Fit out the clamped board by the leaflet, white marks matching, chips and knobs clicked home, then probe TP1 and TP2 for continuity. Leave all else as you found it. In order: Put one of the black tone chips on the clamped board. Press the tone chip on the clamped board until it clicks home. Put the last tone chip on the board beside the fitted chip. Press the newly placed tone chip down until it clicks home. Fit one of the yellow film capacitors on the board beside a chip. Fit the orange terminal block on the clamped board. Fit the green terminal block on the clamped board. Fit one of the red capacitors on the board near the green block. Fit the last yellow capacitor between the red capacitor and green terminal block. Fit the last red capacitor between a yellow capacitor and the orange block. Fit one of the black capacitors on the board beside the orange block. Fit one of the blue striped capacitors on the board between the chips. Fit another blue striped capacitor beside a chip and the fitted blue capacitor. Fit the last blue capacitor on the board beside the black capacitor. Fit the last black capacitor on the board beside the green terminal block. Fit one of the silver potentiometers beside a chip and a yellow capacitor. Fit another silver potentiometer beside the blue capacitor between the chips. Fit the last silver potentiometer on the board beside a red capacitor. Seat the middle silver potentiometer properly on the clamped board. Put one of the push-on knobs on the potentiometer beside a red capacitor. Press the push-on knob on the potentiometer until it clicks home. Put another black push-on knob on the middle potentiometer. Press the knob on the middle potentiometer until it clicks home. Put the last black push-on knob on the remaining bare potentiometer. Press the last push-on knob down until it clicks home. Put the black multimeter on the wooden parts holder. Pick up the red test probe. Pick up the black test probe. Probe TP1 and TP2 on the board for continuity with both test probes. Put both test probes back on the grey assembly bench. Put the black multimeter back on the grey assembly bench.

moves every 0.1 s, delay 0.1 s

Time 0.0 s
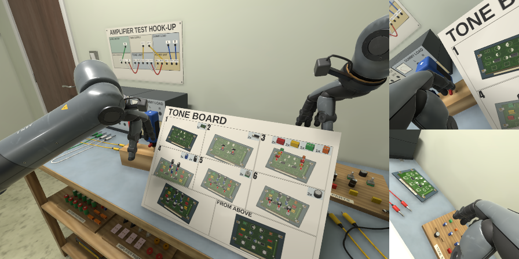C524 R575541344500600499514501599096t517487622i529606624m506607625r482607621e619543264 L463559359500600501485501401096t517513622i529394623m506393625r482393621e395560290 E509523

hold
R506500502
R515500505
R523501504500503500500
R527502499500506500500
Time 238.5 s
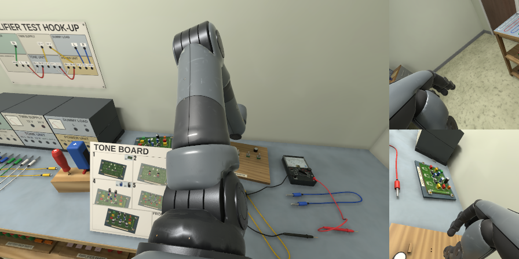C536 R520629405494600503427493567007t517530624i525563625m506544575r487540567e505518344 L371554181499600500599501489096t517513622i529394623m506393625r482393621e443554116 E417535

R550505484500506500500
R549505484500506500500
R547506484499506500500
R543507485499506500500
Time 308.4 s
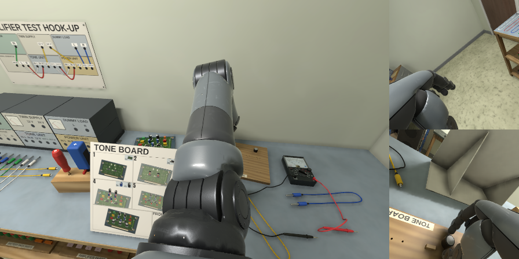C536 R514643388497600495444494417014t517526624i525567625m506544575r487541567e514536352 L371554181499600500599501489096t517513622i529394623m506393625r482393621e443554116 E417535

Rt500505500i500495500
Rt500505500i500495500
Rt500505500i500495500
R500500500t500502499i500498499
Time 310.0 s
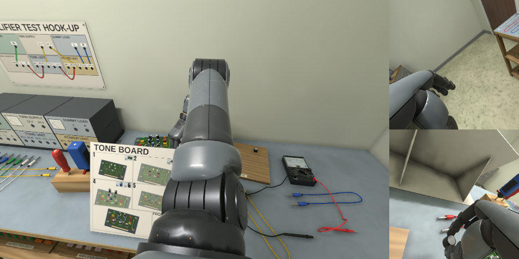C536 R481632397497600494431494428004t516532623i525561625m506544566r487541558e511534351 L371554181499600500599501489096t517513622i529394623m506393625r482393621e443554116 E417535

R448498516500517501500
R448498516501517500500
R448498516501517500500t503510497m500501499r500502499
R447498516501517501500
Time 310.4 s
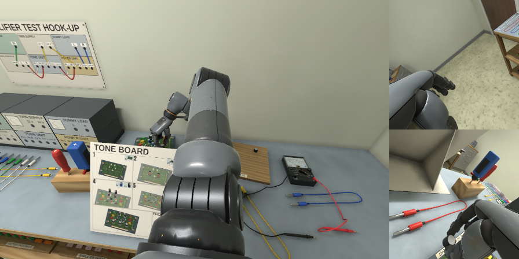C536 R459631404496600495415494447004t516532624i525561625m506544564r487542557e512542353 L371554181499600500599501489096t517513622i529394623m506393625r482393621e443554115 E417535

R450498515501516501500
R454499514500515501500
R465502510500511501500
R477505506501507500500
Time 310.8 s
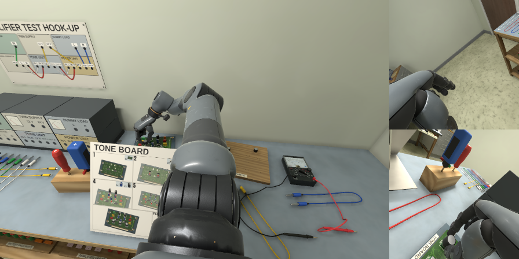C536 R438630410495600495406493468005t516532623i525561625m506545563r486543556e508553355 L371554181499600500599501489096t517513622i529394623m506393625r482393621e443554116 E417535

R489504503501504500500
hold
hold
hold
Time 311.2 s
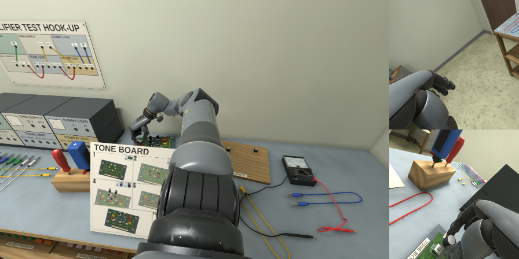C536 R434631411495600496404494473005t516532623i525561625m506545563r486543556e505557355 L371554181499600500599501489096t517513622i529394623m506393625r482393621e443554116 E417535

R501503500501500499500
R501506500501500497500
R500507500
R500507499
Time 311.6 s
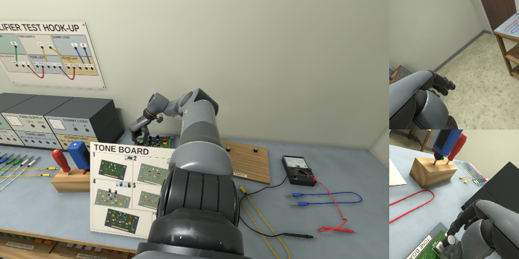C536 R434633411497600497404496473005t516532623i525561625m506545563r486543556e505557355 L371554181499600500599501489096t517513622i529394623m506393625r482393621e443554116 E417535

R500505500
R500503500
R500503500
R500505499
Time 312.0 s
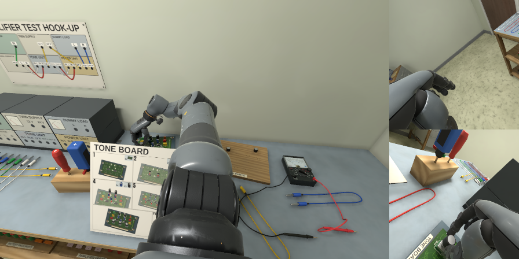C536 R434635411497600497404496473005t516532623i525561625m506545563r486543556e504559355 L371554181499600500599501489096t517513622i529394623m506393625r482393621e443554116 E417535

R500505500
R500504500
R500502500
hold
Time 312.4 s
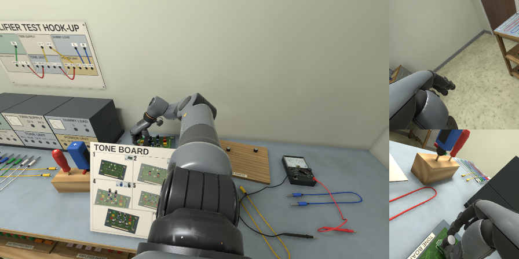C536 R434637411497600497404496472005t516532623i525561625m506545563r486543556e504560355 L371554181499600500599501489096t517513622i529394623m506393625r482393621e443554116 E417535

R501500500
Rt504510497i499489496
Rt503507498i499492497
Rt501502499i500497499
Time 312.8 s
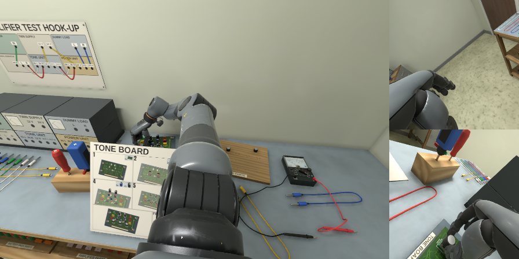C536 R434637411497600497404496473005t517532623i525561625m506545563r486543556e504561355 L371554181499600500599501489096t517513622i529394623m506393625r482393621e443554116 E417535

Rt499500500i500501500
Rt499499500i500502500
Ri500502500
Rt500498500i500502500
